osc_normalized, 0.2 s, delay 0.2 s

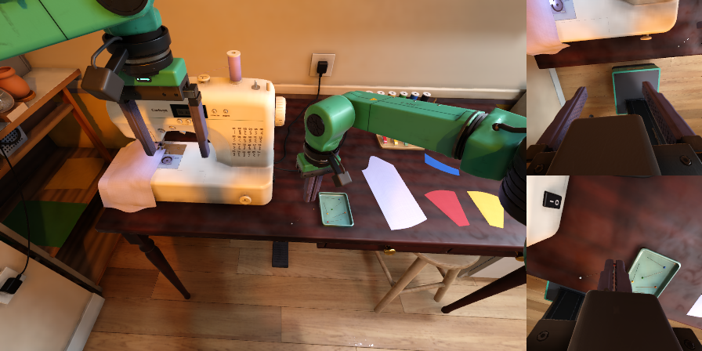R 498 -93 38, 0 0 -100, 30 -96 0, 3. L 422 160 253, 0 0 -100, 0 -100 0, 80. Camera 133 4 518, 67 3 -74, 5 -100 0

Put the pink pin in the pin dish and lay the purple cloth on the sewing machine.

[0.001, -0.145, -0.006, 0.002, -0.004, -0.198, 0.99, 0.000, 0.000, 0.000, 0.000, 0.000, 0.000, -1.00]
